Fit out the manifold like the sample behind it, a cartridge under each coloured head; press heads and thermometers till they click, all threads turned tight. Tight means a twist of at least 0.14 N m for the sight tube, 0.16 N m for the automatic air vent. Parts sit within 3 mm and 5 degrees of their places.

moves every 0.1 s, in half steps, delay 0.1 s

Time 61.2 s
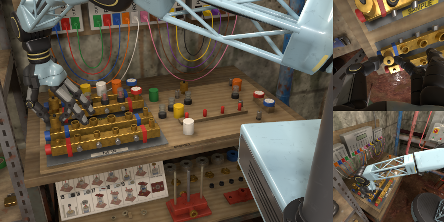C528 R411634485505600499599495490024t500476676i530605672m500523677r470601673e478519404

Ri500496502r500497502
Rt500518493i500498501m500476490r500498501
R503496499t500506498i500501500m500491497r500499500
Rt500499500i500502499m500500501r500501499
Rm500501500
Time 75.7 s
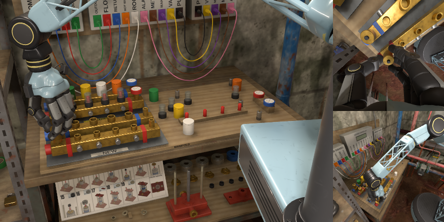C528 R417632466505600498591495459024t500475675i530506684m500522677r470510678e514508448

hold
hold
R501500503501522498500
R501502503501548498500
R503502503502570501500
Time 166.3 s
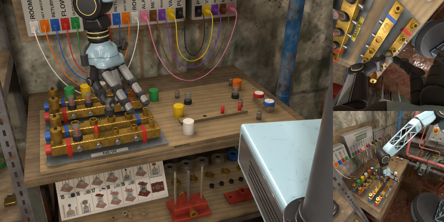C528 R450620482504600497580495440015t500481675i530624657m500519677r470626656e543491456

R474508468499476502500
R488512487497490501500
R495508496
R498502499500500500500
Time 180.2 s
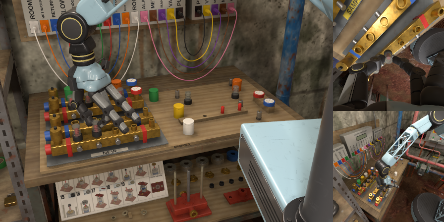C528 R443632475504600497585495448017t500480677i530625656m500520676r470626656e535498457

R503500497500588500500
R503500497500594500500
R503500497498596499500
R504500495498596499500
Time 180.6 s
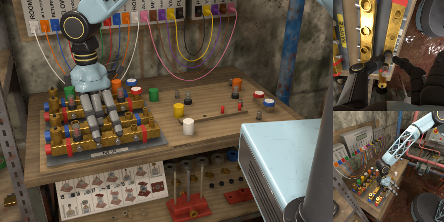C528 R444632475502600495536495407017t500479677i530625656m500520676r470626656e532494453

R504500495500596500500
R502500494500594500500
R502500494500596500500
R502500494500598500500e471474458
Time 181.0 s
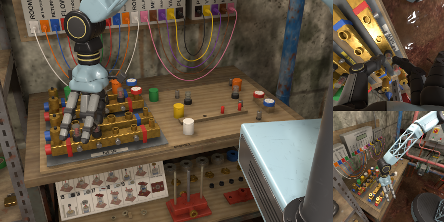C528 R444632475498600495466495406017t500480677i530625656m500520676r470626656e529489447

R500500494500600500500
R500500496500600500500
R500500496499600502500
R498500495499600502500
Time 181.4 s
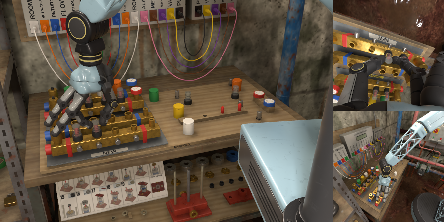C528 R444632474496600498411495455017t500480677i530625656m500520676r470626656e522484438

R498500495500600500500
R497500497500598500500
R497498497500598500500
R497500497500600500500e454494443
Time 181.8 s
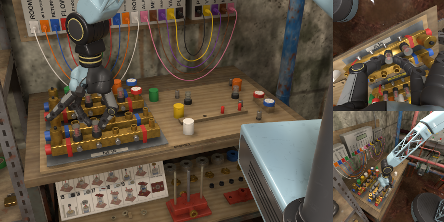C528 R444632474495600501404495528017t500480677i530625656m500520676r470626656e515481428

R497500497502600501500
R496498499502600501500
R498500499502600501500
R498500499502600501500
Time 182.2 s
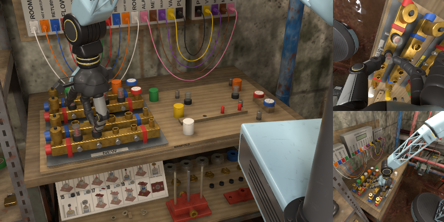C528 R444632474497600504450495586017t500480677i530625656m500520676r470626656e506480417

R497498501502598501500
R497498501500598500500
R497500501500596500500
R499500502503594499500
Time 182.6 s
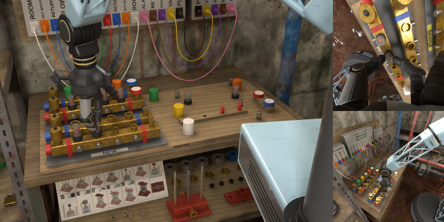C528 R443633474501600504523496597017t500480677i530625656m500520676r470626656e497483407

R499498502503594499500
R501500503500594500500e466528461
R502500501500594500500
R502498501501594498500
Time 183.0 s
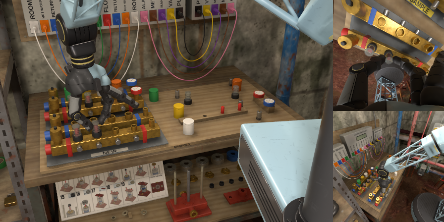C528 R443633474504600503581495558017t500480677i530625656m500521676r470626656e489489398

R504500501501594498500
R504500500500594500500
R504498500500594500500
R504500500500594500500
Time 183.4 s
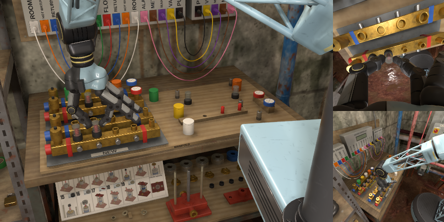C528 R443633475505600499599495489017t500480677i530625656m500520676r470626656e484495393

R505500498501594498500
R505498498501592498500
R505500498500580500500e484522481
R503500497500564500500
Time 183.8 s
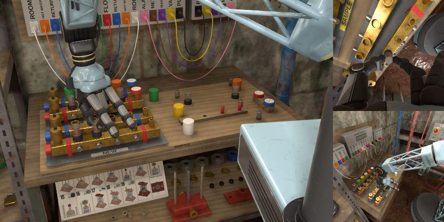C528 R444633475504600496569495428017t500480677i530625656m500520676r470626656e480500389

R503500497500540500500
R503500497500516500500
hold
R503500497498498499500
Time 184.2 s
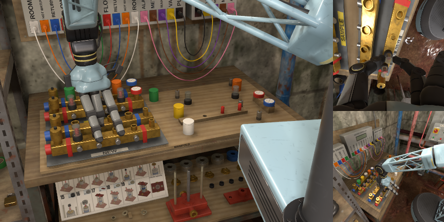C528 R444633475503600496548495412017t500480677i530625656m500520676r470626656e478502386

hold
Rt500499499m500487495
R501498496i500501499m500494498
R501498496t500501500i500501500m500501500
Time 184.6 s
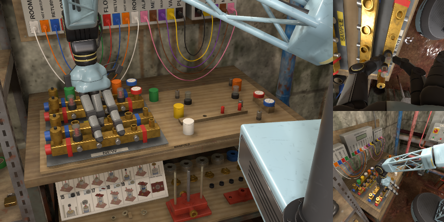C528 R444633475503600495548495413018t500478677i530625656m500519676r470626656e478502387

R501496498t500502500i500501500
R501494498t500502500m500502500
R501490498500484500500t500501499m500502500
R503488499500460500500t500500499m500503500
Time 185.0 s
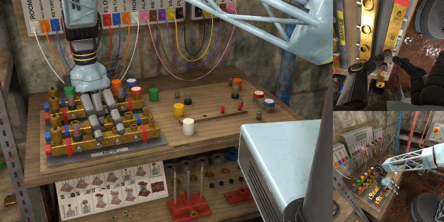C528 R444632475503600495549494413021t500476678i530626656m500521676r470626656e478502387

R503490499500436500500t500498499m500503500
R501496498500416500500m500501500
R498498499500408500500
R500500500500406500500m500498500e516478515
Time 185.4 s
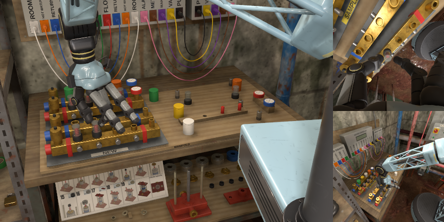C528 R444631474505600498587495451026t500474677i530626656m500523676r470626656e481497389

R500498500500406500500
R501500498500406500500t500498500i500499501m500500501r500499501
R500498500500406500500t500498499
R500498500500406500500t500499499m500502501
